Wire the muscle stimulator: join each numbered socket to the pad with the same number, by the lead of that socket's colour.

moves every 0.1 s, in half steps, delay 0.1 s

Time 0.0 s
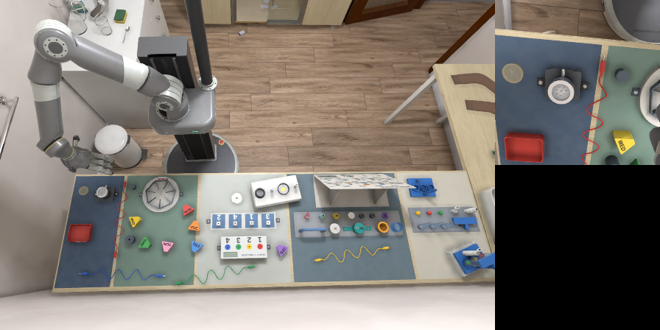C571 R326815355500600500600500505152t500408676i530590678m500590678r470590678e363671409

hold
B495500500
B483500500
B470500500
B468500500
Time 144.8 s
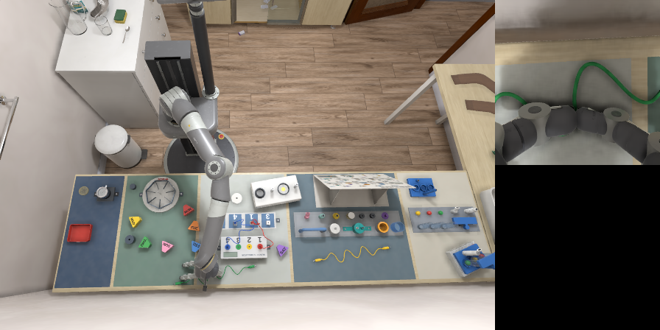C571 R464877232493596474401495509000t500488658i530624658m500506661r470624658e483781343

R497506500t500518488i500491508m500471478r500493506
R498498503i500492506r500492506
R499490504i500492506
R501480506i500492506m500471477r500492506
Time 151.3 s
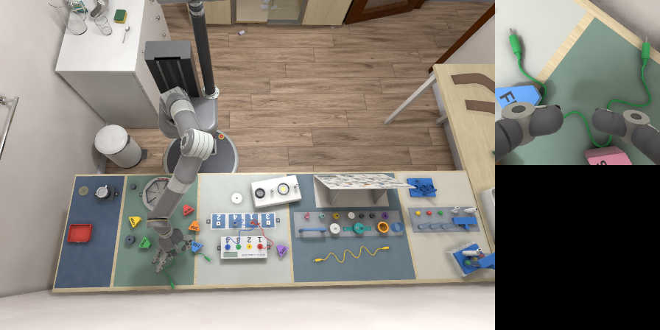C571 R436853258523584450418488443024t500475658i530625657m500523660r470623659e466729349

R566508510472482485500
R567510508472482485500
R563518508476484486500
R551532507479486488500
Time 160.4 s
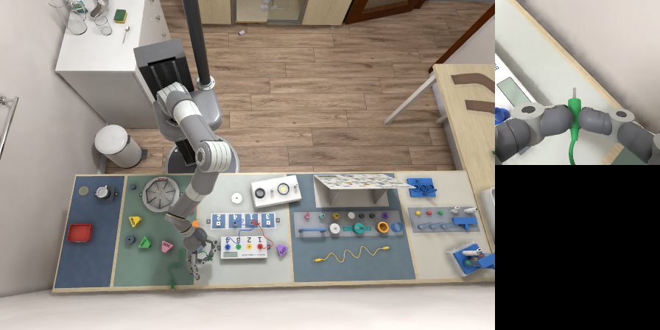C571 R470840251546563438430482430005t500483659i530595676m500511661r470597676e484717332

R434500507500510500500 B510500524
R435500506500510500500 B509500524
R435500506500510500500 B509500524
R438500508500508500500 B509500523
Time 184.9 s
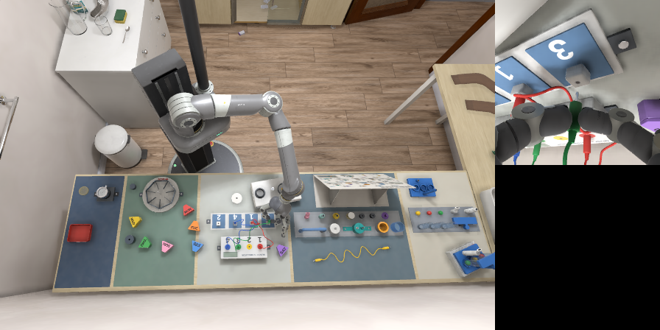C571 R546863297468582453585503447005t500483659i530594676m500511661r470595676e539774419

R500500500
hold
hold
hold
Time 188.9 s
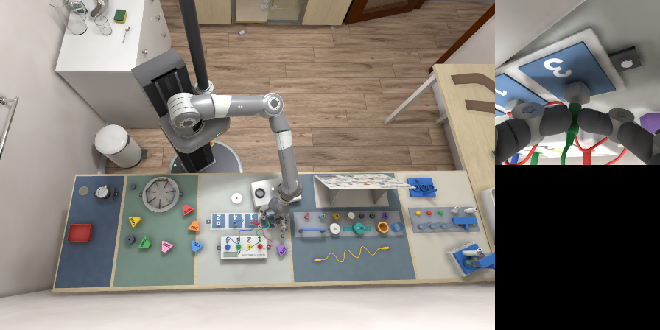C571 R546868297468582452585503448005t500483659i530595676m500510659r470595676e540773417

hold
R500510500t500514491m500479487
R500506500t500504498m500493497
R500504500t500499500m500501500
R500500500t500498500m500502500
R498486499498506496500t500496500m500504500
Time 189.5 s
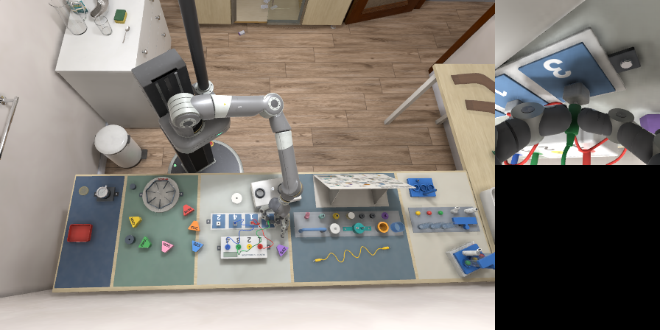C571 R546869297468582453585503447005t500482659i530595676m500511660r470595676e540773416

R498474496495512494500t500495500i500502499m500506500r500502499
R495472494495514494500t500494499i500515492m500508500r500515492
R491476489495514494500t500497499i500517491r500517491
R494486491496508495500t500499499i500516490r500519488
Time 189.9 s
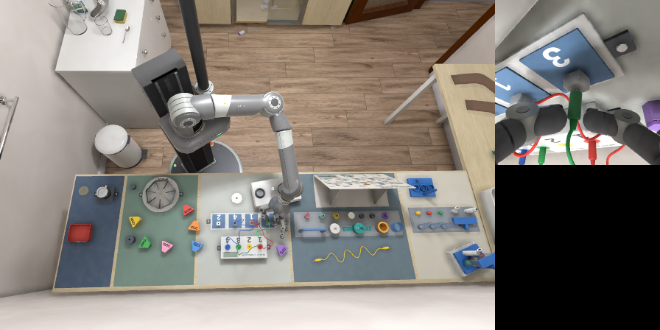C571 R544863296467582453579497439019t500476659i530607670m500519660r470606670e540771417

Ri500514490r500516489
Rt500501500i500512491r500512490
Rt500501500i500509493r500507494
Rr500504497
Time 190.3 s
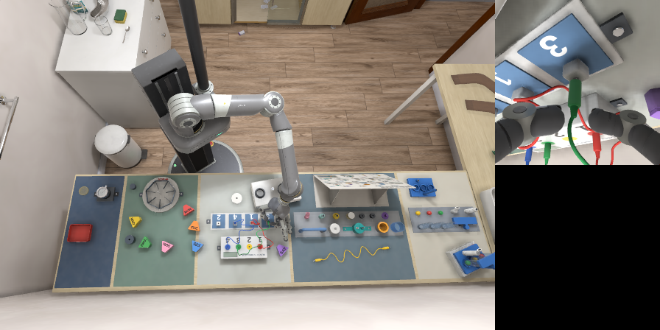C571 R544863296468582453579496439020t500477658i530622659m500520660r470622659e540771417

Rt500505500i500502498m500496500
Rt500505500r500501499
Rt500505500i500501499m500495500
Rt500504500m500495500
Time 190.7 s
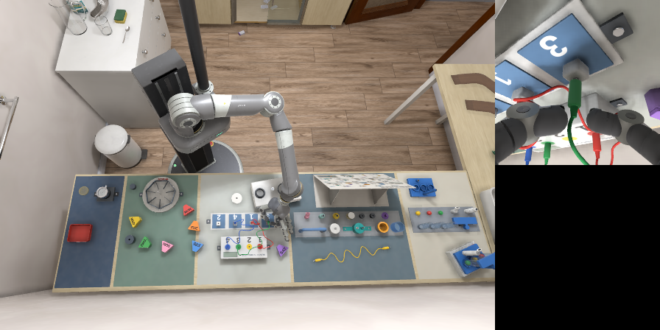C571 R544863295468582453579496439013t500481658i530624658m500517660r470624657e540771417

Rt500504500m500495500
Rm500495500
Rt500504499m500495500
Rt500504499m500495500
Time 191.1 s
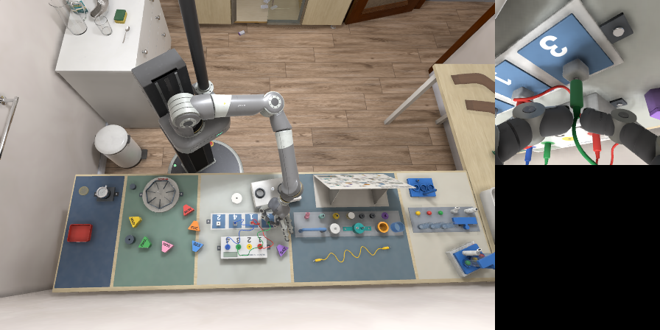C571 R544863295468582453579496439004t500484658i530624657m500511660r470625657e540771417

Rt500504500m500501500
Rt500503498m500495497r500499501
Ri500497503m500494497r500497503
R498508499i500495504r500495504
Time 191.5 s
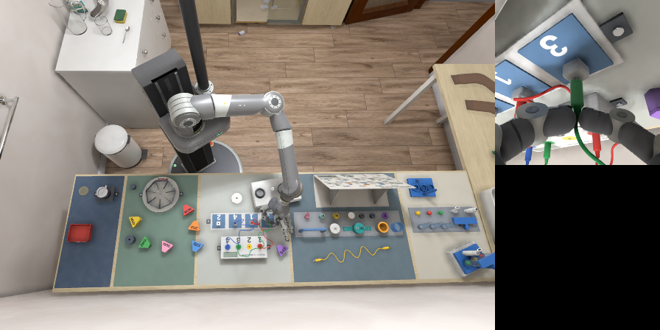C571 R544862296468582453579496439001t500486658i530624657m500511660r470624657e540770417

R498514499i500496503r500495504
R500520500i500498502r500496503
R500524500i500498502r500498502
R498526499t500503499i500497503m500493497r500498502
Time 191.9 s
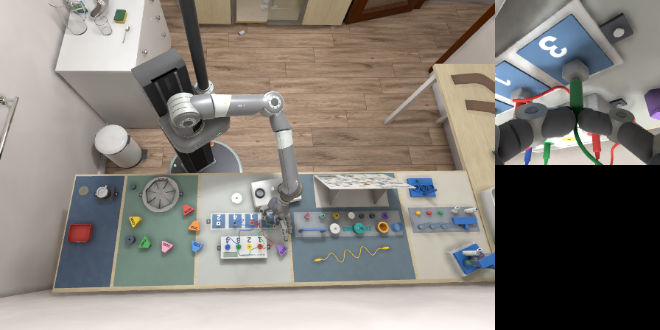C571 R544863295468582452579495439001t500486656i530621661m500510660r470619662e540771416

R498520499t500504499i500499501m500492497r500497502
R498520499
Rm500491497r500497502
hold
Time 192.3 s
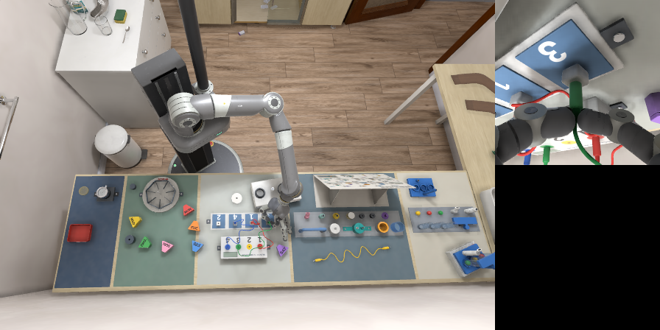C571 R544864296468582452579495439001t500486656i530619662m500510659r470615665e540772416

Rt500506499i500499500m500490496r500498502
R498518499i500499501m500489496r500498502
R498508499t500507498i500499501m500488495r500497502
R500500500i500496503e499504502
R500498500i500498501m500487493e498506503
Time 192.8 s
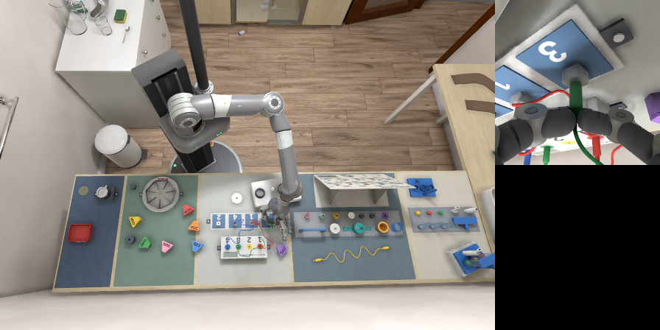C571 R545864296468582453579496439000t500486657i530617664m500510660r470611667e540771417

Rt500508496m500486492r500499501
Ri500497502m500486492r500498501
Rt500509495i500494504m500485491
Ri500494504r500498501
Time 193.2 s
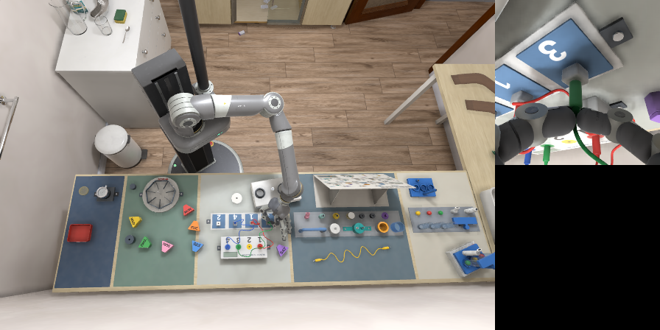C571 R545864296468582453579496439000t500486657i530613666m500509660r470609668e540772417

Rt500510495i500495503m500484490r500498501
hold
Rt500505496i500502498m500490493r500503498
Rt500496500i500511492m500503498r500511493
Rt500489502i500516489m500512500r500513491
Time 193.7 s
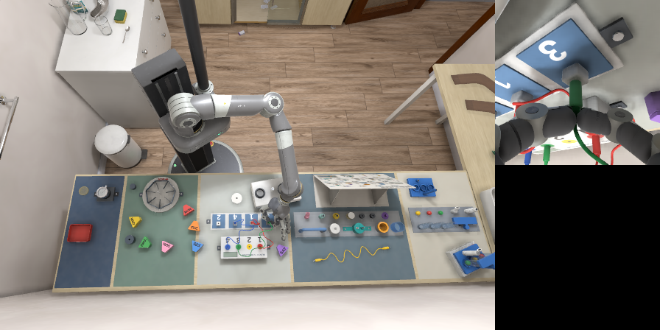C571 R545864296468582453579496439000t500486657i530610668m500509660r470610668e540772417

Rt500488502m500514501r500512490
Rt500491500i500507495
Rt500496499
Rt500499499m500501500
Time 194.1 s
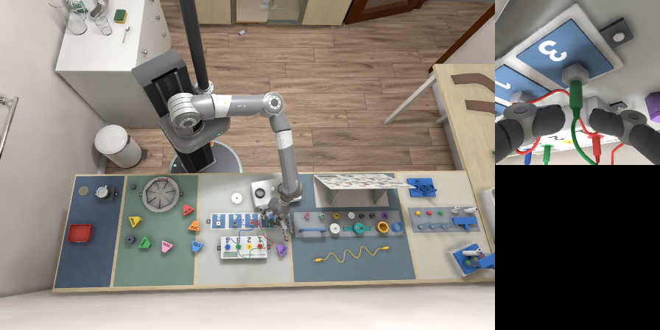C571 R544864296468582453579496439024t500475658i530625657m500522660r470623658e540772417

R500496500
R502476501
R505452506501500498500t500501501i500502498
R511430515506498495500e508438510
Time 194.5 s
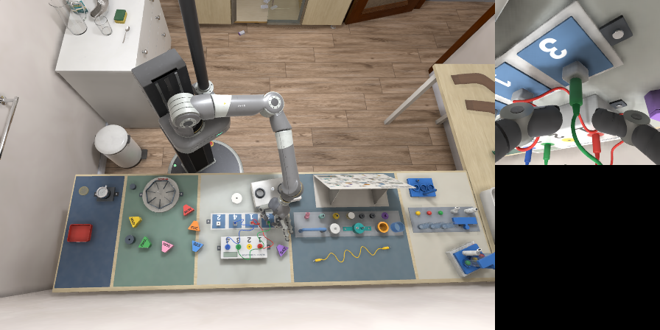C571 R545860296468582453579496439025t500475657i530623659m500523660r470624657e541768418

R514418522511498491500e506418512
R512410521518496485500
R509408516523494482500
R504410512525494481500e495368465
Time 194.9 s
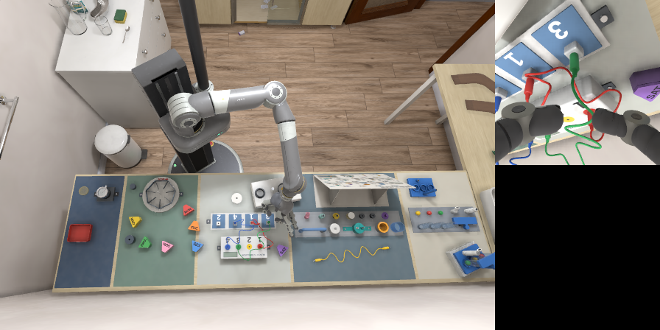C571 R548842300477589460580494441024t500475658i530623659m500523660r470624657e542744418

R499414512528494481500e487376459
R498418510528492481500e478380451
R496418509528492481500e470384445
R491418509528494481500e463390445
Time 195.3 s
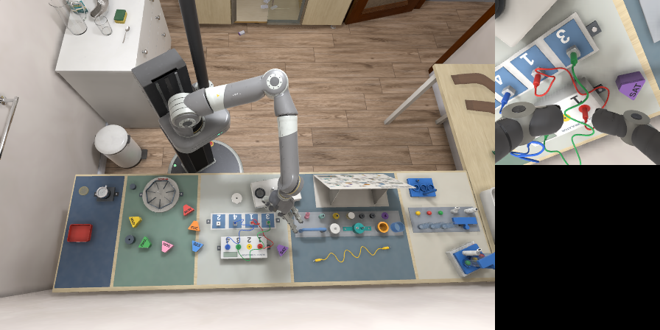C571 R548821304495598481583493445024t500475658i530623659m500523660r470624657e537717408

R493416510528494481500e457398443
R492414511529492483500e453406442
R489414509528492485500e449416444
R488422506522494486500e452432454
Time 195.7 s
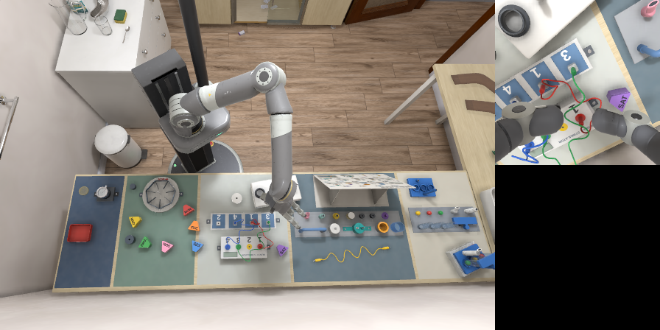C571 R547805307508600498585493448024t500475658i530623659m500523660r470624657e527696397

R489432505518496488500e458448466
R492446504513498492500
R495462504510498497500
R498480503
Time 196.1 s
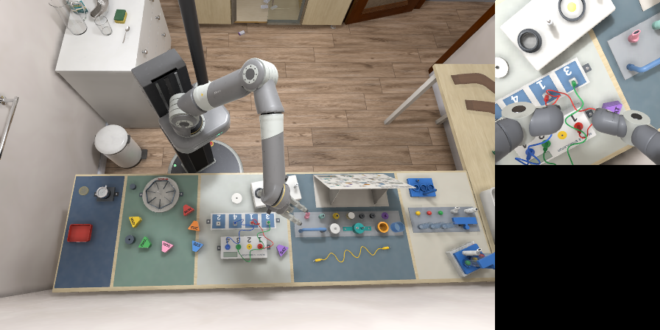C571 R545791308516598510586491450024t500475658i530623659m500523660r470624657e519687392

R500494500
hold
hold
B499500501
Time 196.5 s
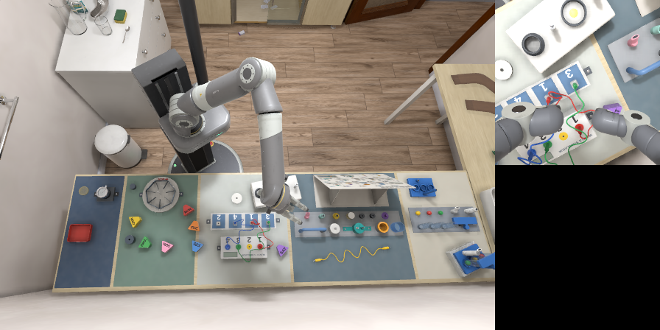C571 R545790308515598511586492450024t500475658i530623659m500523660r470624657e519687391

B495500507
B487500519
B477499533
R498498506 B468499546
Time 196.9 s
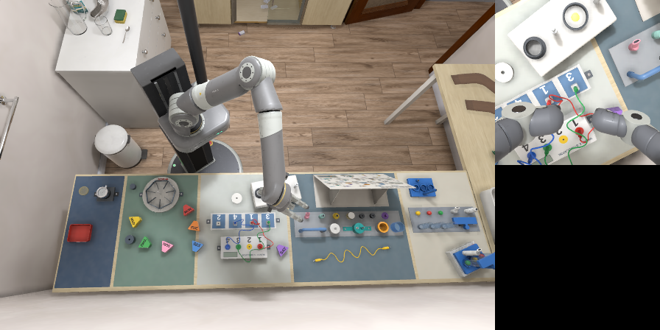C571 R547790315515598512588493454024t500475658i530623659m500523660r470624657e516687400

R500498507 B460498555
B455497564
B451497569
R499498502 B448497571
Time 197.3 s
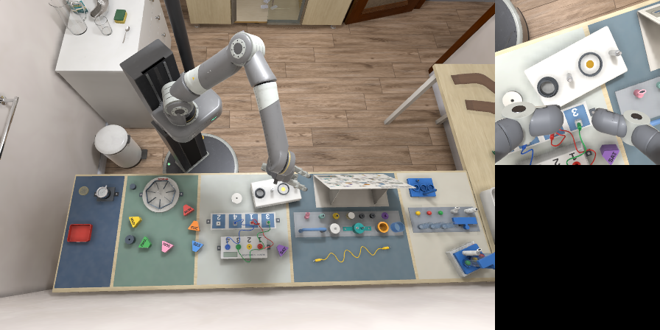C571 R550790351512598515595493470024t500475658i530623659m500523660r470624657e504687430

B447496573
B449496572
B452497566
B458498557
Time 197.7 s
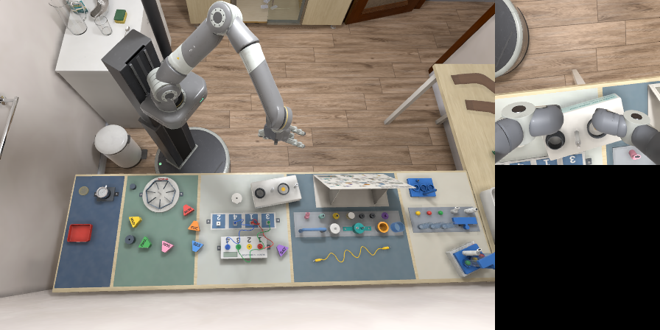C571 R546790394509598516599492492024t500475658i530623659m500523660r470624657e483687461

B464498550
B472498540
R501502498 B480499527
B490499513
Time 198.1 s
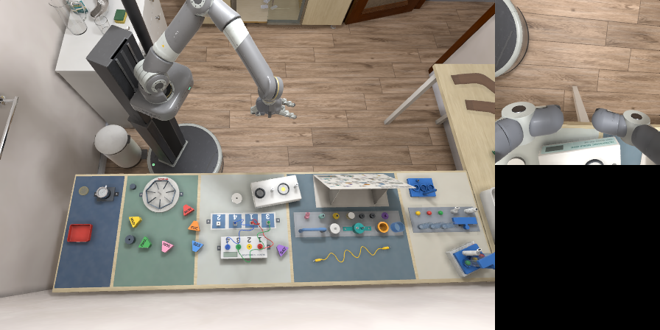C571 R537790421507598517600492506024t500475658i530623659m500523660r470624657e469687477

R501502491 B499499505
B508499507
B514500514
B521500523
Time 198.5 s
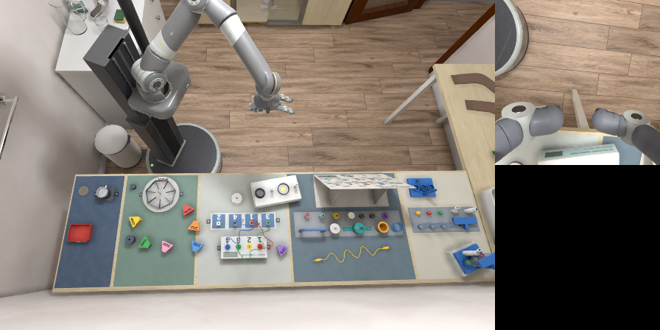C571 R538790422506598518599492508024t500475658i530623659m500523660r470624657e470687477

R502500504 B527500528
R502500501 B533501534
B539501540
B545502544
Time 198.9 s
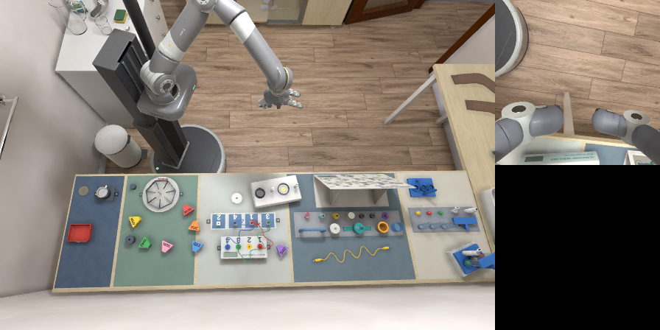C571 R552790431505598518598492516024t500475658i530623659m500523660r470624657e480687479

B550502548
B554503552
R502500501 B558503556
B563504559
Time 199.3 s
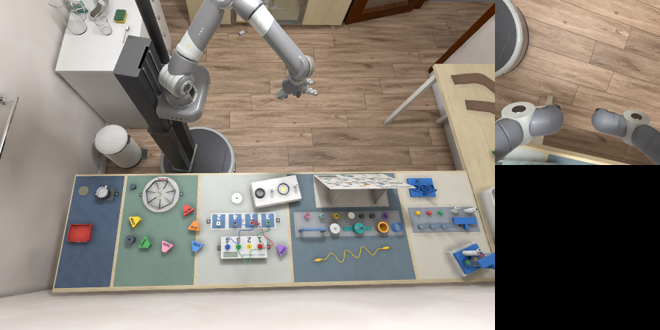C571 R574790448502598519595492531024t500475658i530623659m500523660r470624657e497687485

B566504561
B568504563
B570504564
R499500502 B572505566
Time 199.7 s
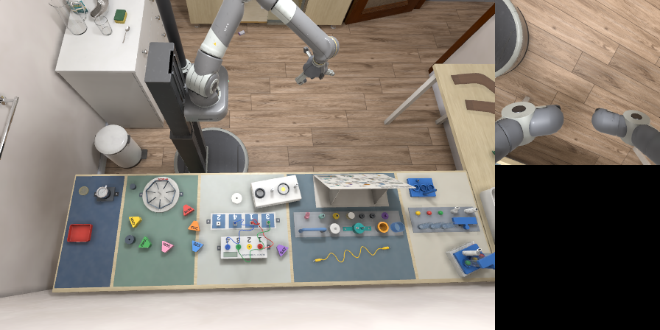C571 R598790474498598519588492548024t500475658i530623659m500523660r470624657e516687496

B572505566
B572505564
B571505563
B570505563
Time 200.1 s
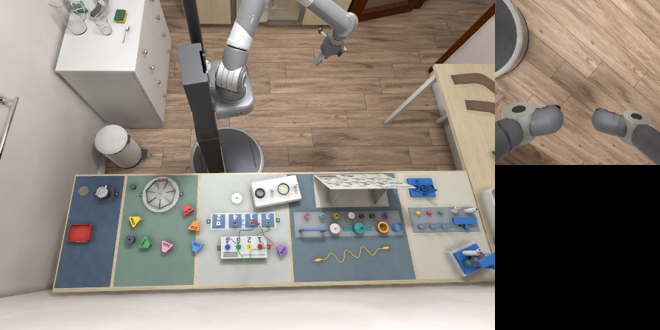C571 R619790507494598518576492565024t500475658i530623659m500523660r470624657e534687512

B568504560
B566504558
B562504557
B558504553
